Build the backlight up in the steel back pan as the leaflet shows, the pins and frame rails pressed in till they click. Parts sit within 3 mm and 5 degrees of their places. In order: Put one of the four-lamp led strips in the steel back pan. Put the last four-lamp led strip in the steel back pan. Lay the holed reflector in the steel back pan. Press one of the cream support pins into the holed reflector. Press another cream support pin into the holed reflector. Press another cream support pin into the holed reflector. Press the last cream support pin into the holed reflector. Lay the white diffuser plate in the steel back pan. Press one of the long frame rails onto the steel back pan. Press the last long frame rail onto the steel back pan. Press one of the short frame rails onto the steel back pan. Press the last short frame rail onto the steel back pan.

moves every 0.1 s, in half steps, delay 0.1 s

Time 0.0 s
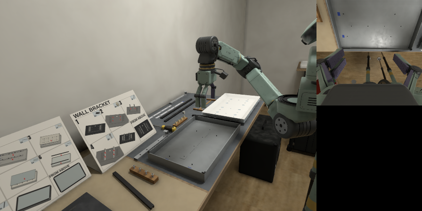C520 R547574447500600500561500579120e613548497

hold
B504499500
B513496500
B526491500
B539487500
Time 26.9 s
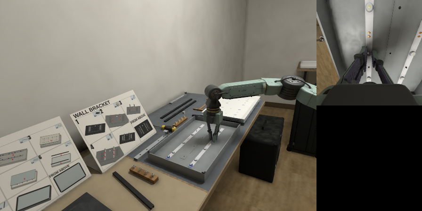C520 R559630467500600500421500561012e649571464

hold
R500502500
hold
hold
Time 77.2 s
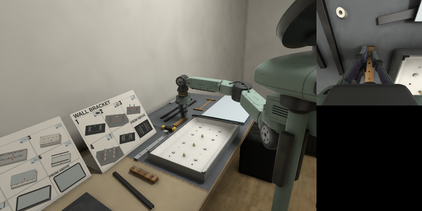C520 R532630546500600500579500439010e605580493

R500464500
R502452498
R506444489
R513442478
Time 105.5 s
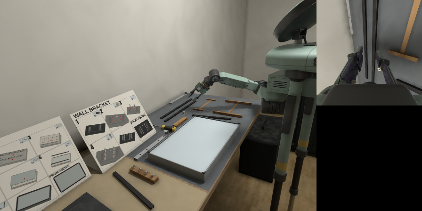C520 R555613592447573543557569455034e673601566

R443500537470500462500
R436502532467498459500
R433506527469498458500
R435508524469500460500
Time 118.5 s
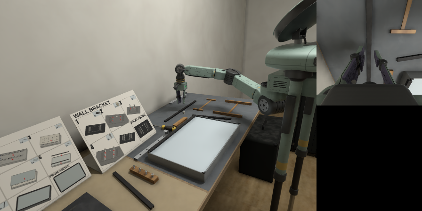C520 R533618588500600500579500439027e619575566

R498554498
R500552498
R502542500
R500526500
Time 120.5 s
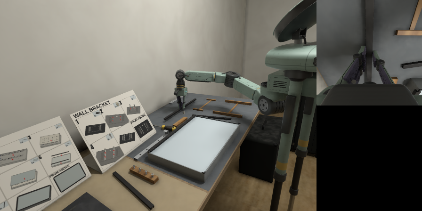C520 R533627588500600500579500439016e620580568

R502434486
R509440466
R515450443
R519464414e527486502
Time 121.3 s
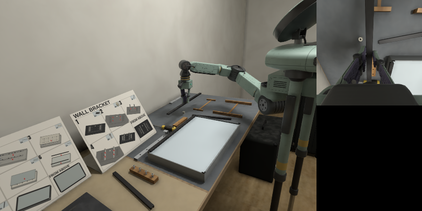C520 R540608560499600501579501439016e626570566

R529492374
R529492374
R529494374
R527498374
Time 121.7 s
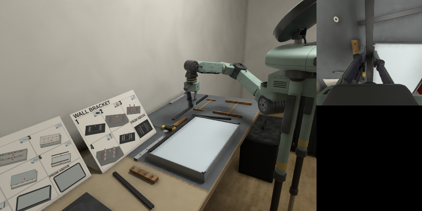C520 R546606533500600501579501439016e628566565

R527498374
R528500372
R528502372
R526506372e436496478
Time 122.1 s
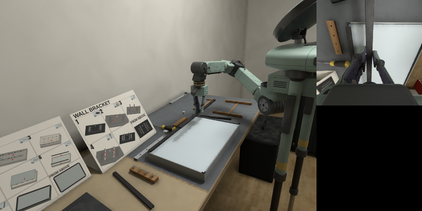C520 R552606506500600501579501439016e622560562

R527508374e425504475
R527510376e412514469
R527510374e406508458
R527514374e401510447
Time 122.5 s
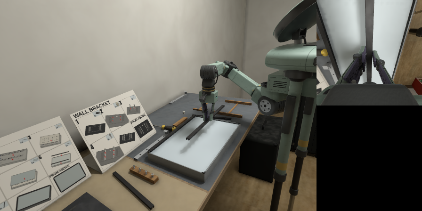C520 R558608479500600501579501439016e607559556

R527516376e403506436
R523522391e409516435
R520526406e419522438
R514532433e444518454
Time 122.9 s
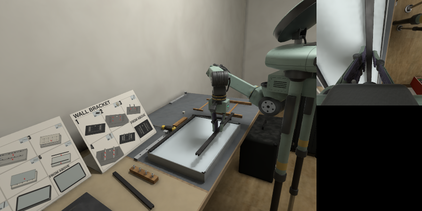C520 R563612454500600501579501439016e586561542

R510532458e469510470
R505526479
R501518494
hold
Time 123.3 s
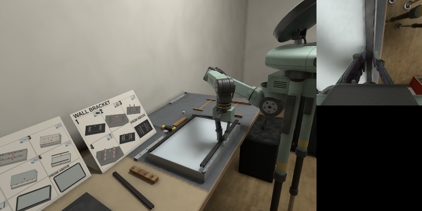C520 R565618446500600500579500439016e578563535

hold
hold
R500500500
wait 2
R507502495
R513506490
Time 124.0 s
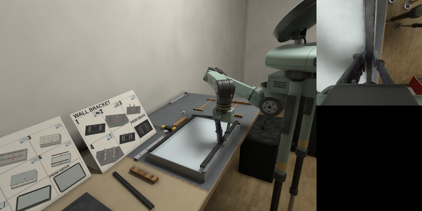C520 R565619446500600500579500439016e578564535

R514508488
R511510490
R505510495
R502510500
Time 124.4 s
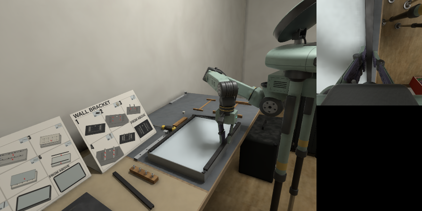C520 R568621444500600500579500439016e577563534

R500512500
R500514500
R500514500
R500512500
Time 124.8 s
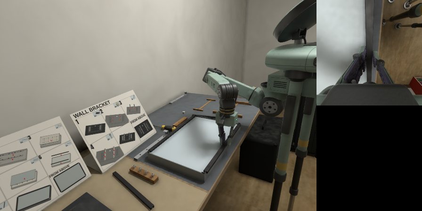C520 R568623444500600500579500439016e576564534

hold
R500506500
R500504500
R500502500
R500500498
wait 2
R500500500500500500515
R500500500500500500505
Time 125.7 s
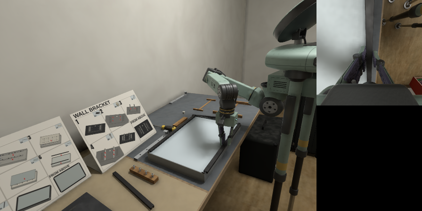C520 R568623444500600500579500439016e576564534

hold
hold
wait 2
R500492500
R500484502500502500503
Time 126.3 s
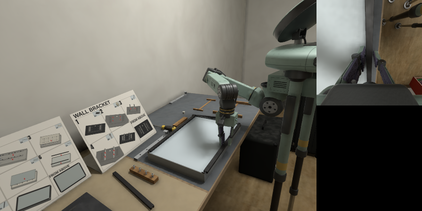C520 R568623444500600500579500439021e576564534

R501474516500508500500
R501466534500514500505
R505464560500524500500
R507466584500532500500
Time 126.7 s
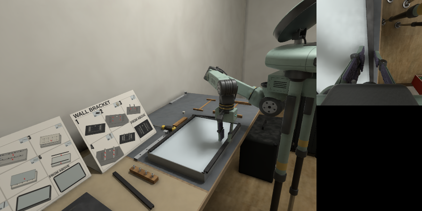C520 R568618447500600500575500434027e580562537

R510474604502540500500e587508579
R512482614502546500500
R511488620502548500500
R511490622500546498500
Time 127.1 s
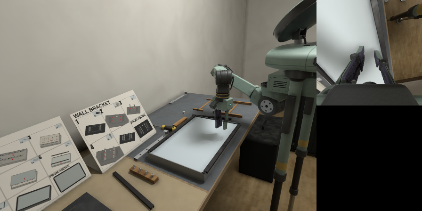C520 R570612468499600500554500416027e599563553

R511494622500546498500
R511498620502548500500
R511502622502548500500e622514527
R513506623502548498500e627496512
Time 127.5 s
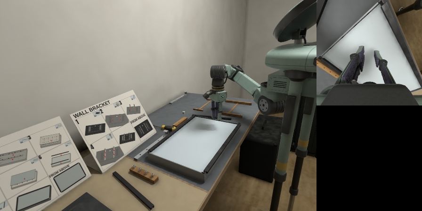C520 R572611494499600499521499402027e625569566

R511510620502546498500e614498504
R511512620502548500500
R511518620502548500500
R509522610502542500500
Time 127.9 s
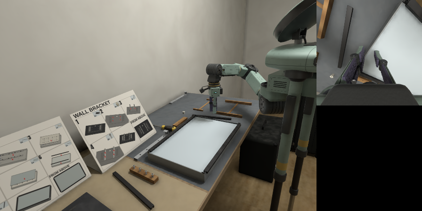C520 R575612521500600499485499401027e650571568

R508524592502536500500e551506492
R507522572502528500500e544480485
R503518544502518500500e526478488
R501514522502510500500
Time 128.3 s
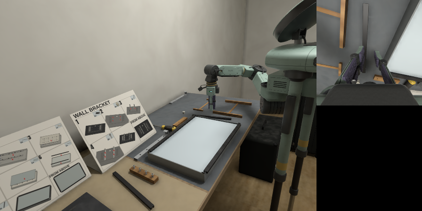C520 R577617540500600499459499409027e663572566

R499508508
R498502502502500502500
hold
hold
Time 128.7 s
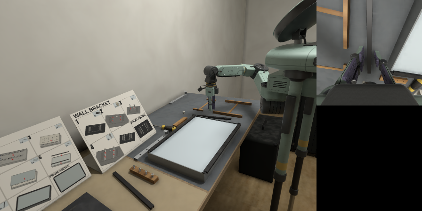C520 R577619544500600500455500411027e664571565

hold
R500512500
R500524500
R500538500
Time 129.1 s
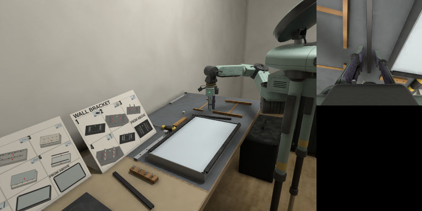C520 R577620543500600500456500410027e664571565

R500548500
R500548498
R500538500
R500526500
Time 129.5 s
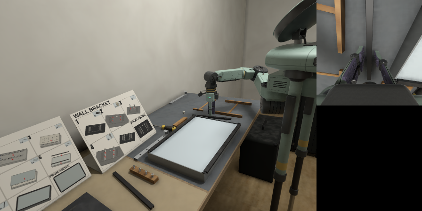C520 R577629543500600500456500410027e664575566

R500512500500500500500
hold
hold
R500500500500500500473
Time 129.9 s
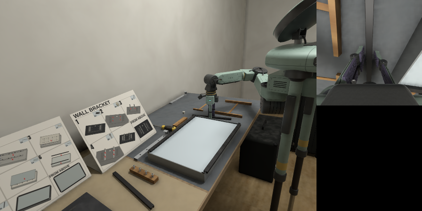C520 R577633543500600500456500410027e664577567

hold
hold
hold
hold
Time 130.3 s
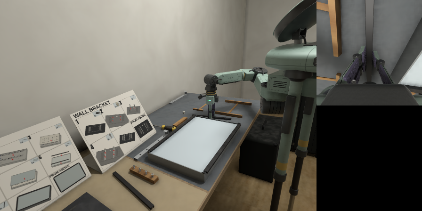C520 R577633543500600500456500410017e664577567

hold
hold
hold
R500492500
R500482500
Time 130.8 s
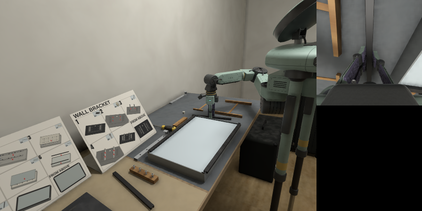C520 R577633543500600500456500410016e664577567

R500466500
R500454500
R500442498
R501438494
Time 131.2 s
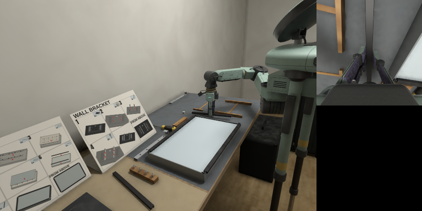C520 R577626543500600500456500410016e664573566

R501442478500504500500
R504450459500510500500
R506466432500514500500
R507484414500518498500
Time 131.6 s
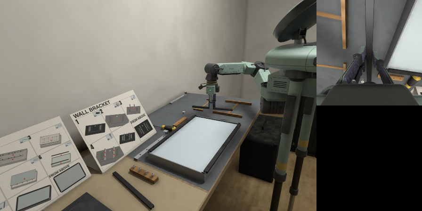C520 R578613539500600500452500412016e664566564

R506504412498520498500
R504518424498516500500e470498505
R504528447498512500500e468528517
R503530467498508500500e478528516
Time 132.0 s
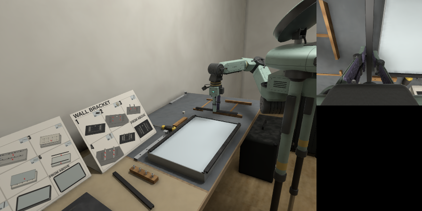C520 R579613521500600501441501419016e658560562

R502524486
R499518494
R500510500
hold
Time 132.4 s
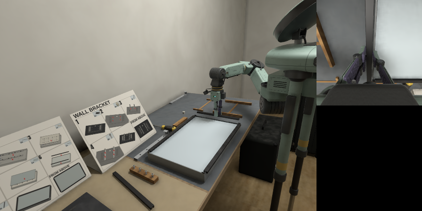C520 R579618517500600500439500421016e655564565

hold
hold
hold
R493502493
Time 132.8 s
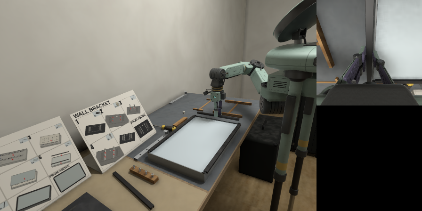C520 R579619517500600500439500421016e656564565

R488506486
R490508485
R492508489
R495510495
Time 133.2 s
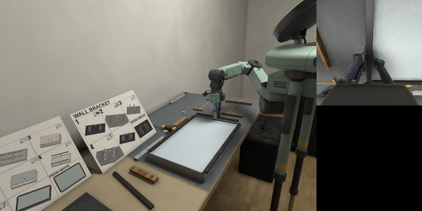C520 R577620514500600500439500421016e652563565

R498512498
R500512500
R500514500
R500514500
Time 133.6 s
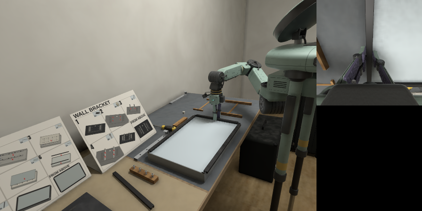C520 R577623514500600500439500421016e651563565

R500512500
R500510500
R500506500
R500504500
R500502500
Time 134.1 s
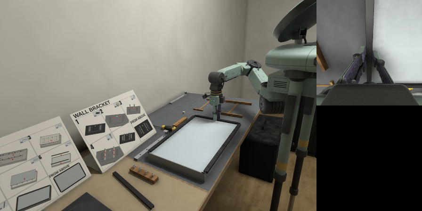C520 R577623514500600500439500421016e651564565

R500500500
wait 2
R500500500500500500515
R500500500500500500505
hold
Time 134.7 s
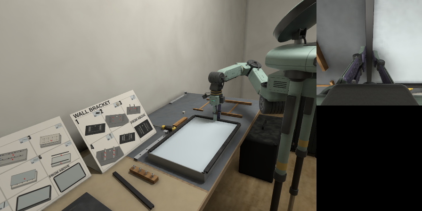C520 R577623514500600500439500421020e651564565

hold
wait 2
R500494500
R500486500
R500478500
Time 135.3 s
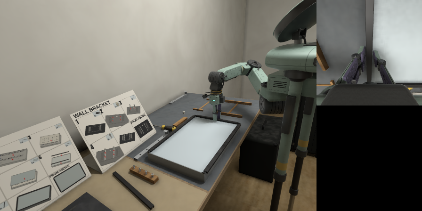C520 R577623514500600500439500421021e651564565

R500472500
R500474500
R500482500
hold
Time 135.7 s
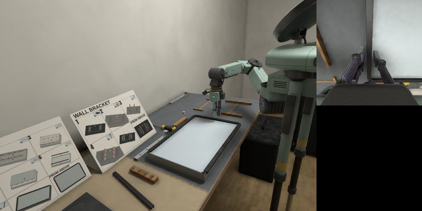C520 R577617514500600500439500421021e652562564

R500498500
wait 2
B499502502
B499508508
B498516516
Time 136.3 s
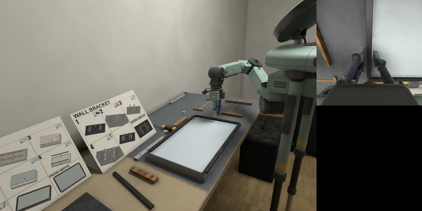C520 R577616513500600500439500421021e651561564

B497524524
B495530530
B495535535
B494537538
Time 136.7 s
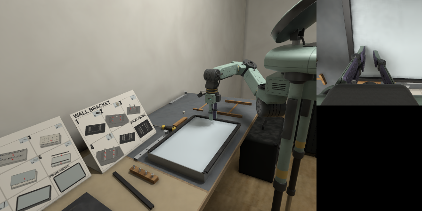C520 R566616500500600500444500417021e637561555

B494537538
B494536537
B495533534
B496528528
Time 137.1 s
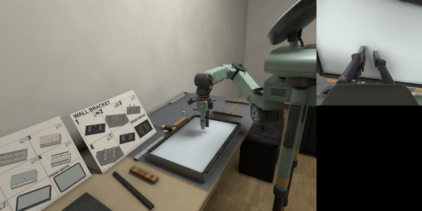C520 R548616474500600500454500411021e612561537

B497521521
B498514514
hold
hold
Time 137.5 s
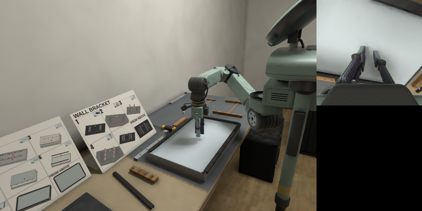C520 R539616458500600500460500408021e599561526

hold
R489496492500502500503e476512502 B500501501
R475494480500504500505e449520500
R456490464500506500500e431500485
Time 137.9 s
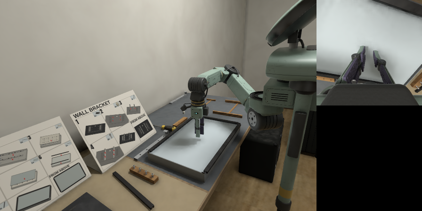C520 R538616458500600500460500409022e597562526

R438486451500510500500e414484469
R419482438500512500500e388498459
R408482428500514500500e382496446
R405486424500516502500e387496437
